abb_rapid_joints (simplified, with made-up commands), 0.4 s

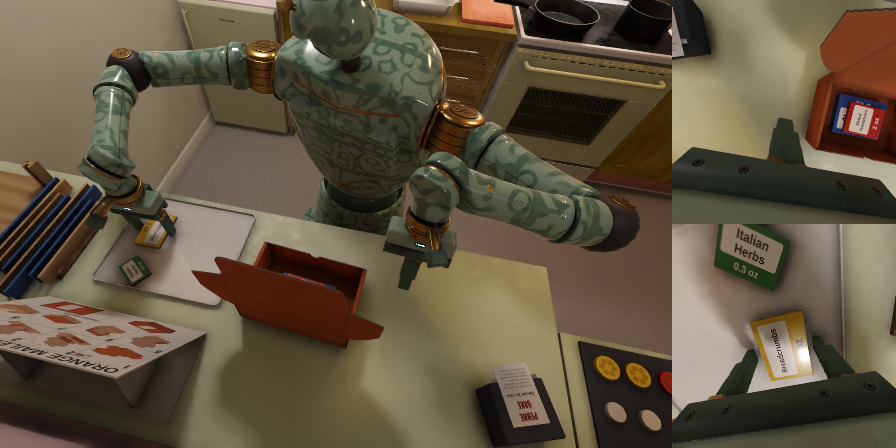R joints 118 57 -98 101 125 -103 58, 579 -309 19, -1 2 -100, 29 -96 -2, 76. L joints 125 68 -80 138 131 -121 122, 480 276 140, 34 7 -94, 20 -98 0, 0. Torso joints 98. Base. Camera 789 273 711, -52 -24 -82, -47 88 4
T_ROB_R: MoveAbsJ [117.7,57.2,-98.1,100.5,125.4,-103.0,58.4], v10, fine, tool0;
T_ROB_R: g_MoveTo 76.4;
T_ROB_L: MoveAbsJ [125.4,68.1,-80.0,137.9,130.8,-121.0,121.9], v10, fine, tool0;
T_ROB_L: g_MoveTo 0.0;
Set_torso [97.7];
Set_base [0.0,0.0,0.0];

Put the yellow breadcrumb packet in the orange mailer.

T_ROB_R: MoveAbsJ [117.6,57.3,-98.0,100.8,125.0,-102.8,58.4], v10, fine, tool0;
T_ROB_R: g_MoveTo 71.9;
T_ROB_L: g_MoveTo 0.5;
Set_base [0.0,0.1,0.0];
